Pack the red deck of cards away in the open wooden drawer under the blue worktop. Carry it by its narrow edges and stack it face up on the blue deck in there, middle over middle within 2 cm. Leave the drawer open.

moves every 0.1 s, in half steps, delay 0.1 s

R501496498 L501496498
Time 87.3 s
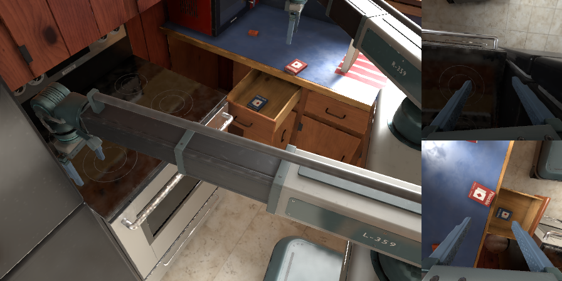C550 R573675526500600500461500408080e581612502 L416675370501600500460501408080e439612358

R503496500500508500500 L510496497
R506496499500520500500 L521496495
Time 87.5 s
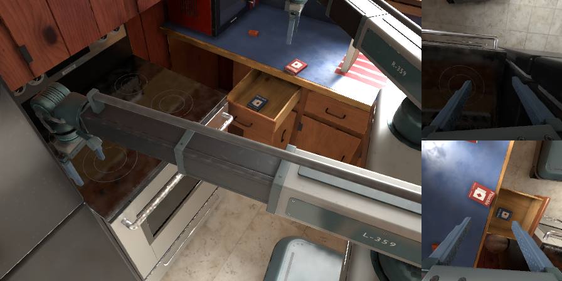C550 R573675526500600500459500409080e581612502 L417675370501600500460501408080e440612358

R510496500500534500500 L537496492
R513496502500548500500 L553496491
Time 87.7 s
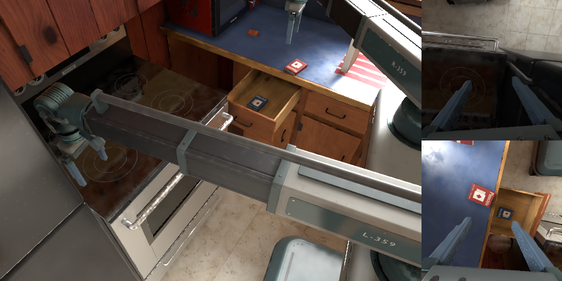C550 R575675526500600500444500417080e582612502 L422675369501600500460501408080e443612358

R515496503500558500500 L561496490
R515496503502560501500 L564496489
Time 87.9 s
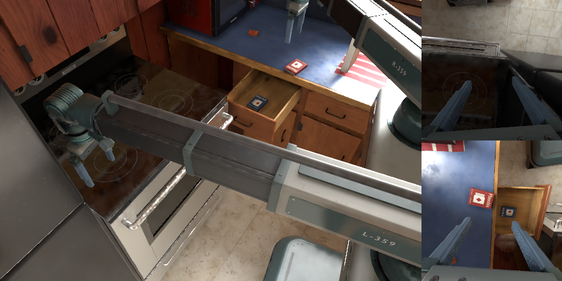C550 R576675527500600500431500427080e583612503 L427675368501600500460500408080e449612357

R513496502502560501500 L564496489
R513496502500558500500 L564496489
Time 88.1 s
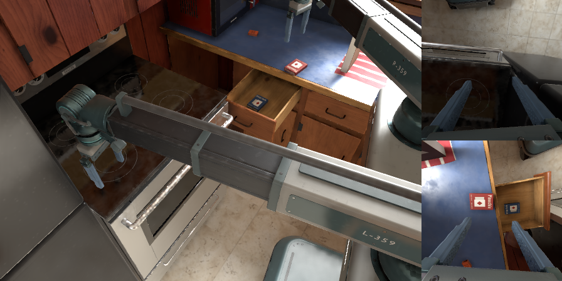C550 R577675527500600500417500444080e585612503 L433675367501600500460500408080e456612355

R515496503500558500500 L561498490
R515496503500560500500 L561498490
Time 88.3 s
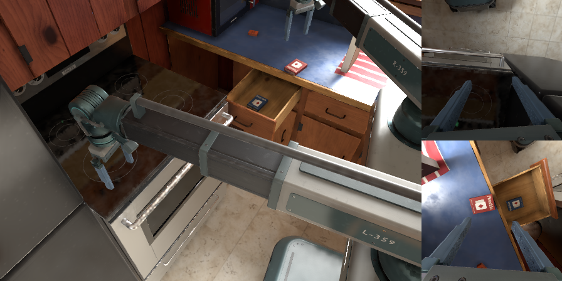C550 R578675528500600500407500463080e586612503 L440675366501600500460500408080e463612354

R515496503500560500500 L563498488
R515496503500560500500 L564498489
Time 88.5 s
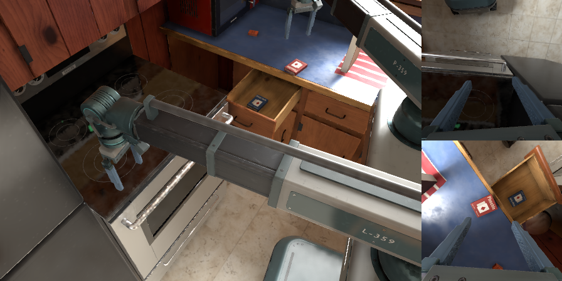C550 R580675529500600500401500490080e587612504 L448675365501600500460500408080e469612353

R515496503500560500500 L564498489
R515496503500558500500 L563498488
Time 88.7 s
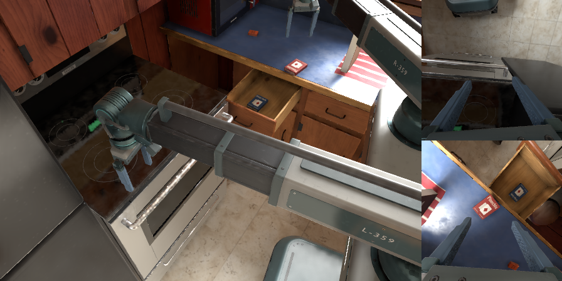C550 R582675529500600500401500512080e588612504 L455675364501600500460500408080e475612352

R515496503500558500500 L563498488
R515496503500560500500 L561498490
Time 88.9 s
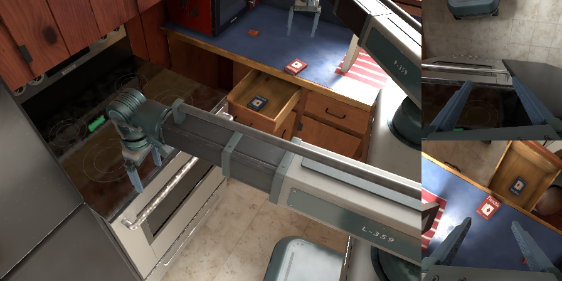C550 R583675530500600500404500528080e589612505 L460675363501600500460500408080e482612351

R513496502500560500500 L563498491
R513496502500560500500 L564498489
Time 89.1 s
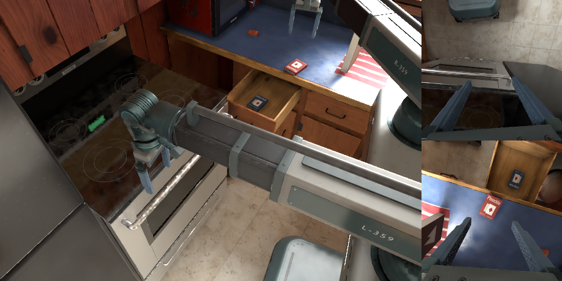C550 R584675530500600500415500553080e590612506 L468675363501600500460500408080e488612349

R513496502500550500500 L554498490
R510496500500534500500 L536498491
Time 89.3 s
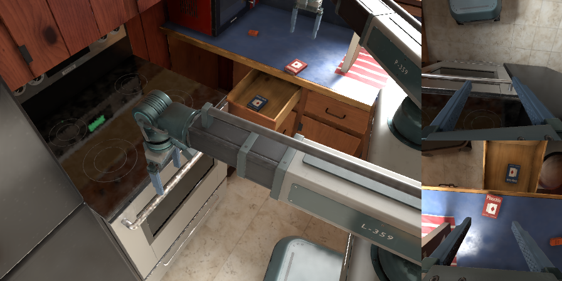C550 R586675531500600500425500567080e592612506 L473675362500600500460500408080e494612348

R506496499500518500500 L518498496
R501496498 L507498497
